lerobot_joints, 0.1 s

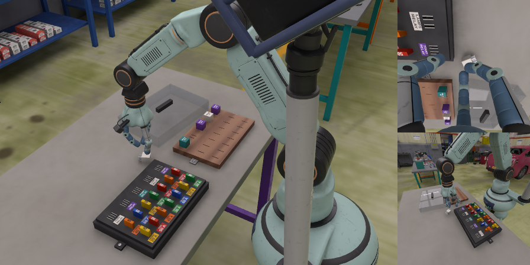R joints -3 24 101 -1 49 31, 481 25 105, -1 0 -100, 88 -47 -1, 26, tips 0 -43 147, 9 5 146, -9 5 146. Torso joints 289. Base. Camera -170 766 904, 40 -68 -62, -86 -51 0
{"j1.pos": -3.0, "j2.pos": 23.6, "j3.pos": 101.2, "j4.pos": -0.6, "j5.pos": 48.9, "j6.pos": 31.4, "grip.pos": 19, "thumb_x.pos": 0.0, "thumb_y.pos": -43.4, "thumb_z.pos": 146.7, "index_x.pos": 8.6, "index_y.pos": 5.1, "index_z.pos": 146.2, "middle_x.pos": -8.7, "middle_y.pos": 5.2, "middle_z.pos": 146.2, "t1.pos": 288.7, "forward.pos": 0.0, "left.pos": 0.0, "turn_left.pos": 0.0}

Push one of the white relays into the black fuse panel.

{"j1.pos": -2.2, "j2.pos": 24.3, "j3.pos": 100.9, "j4.pos": -0.4, "j5.pos": 48.5, "j6.pos": 38.7, "grip.pos": 18, "thumb_x.pos": 0.0, "thumb_y.pos": -43.0, "thumb_z.pos": 146.2, "index_x.pos": 8.4, "index_y.pos": 5.1, "index_z.pos": 146.1, "middle_x.pos": -8.7, "middle_y.pos": 5.3, "middle_z.pos": 146.2, "t1.pos": 288.7, "forward.pos": -0.2, "left.pos": 0.1, "turn_left.pos": 0.0}
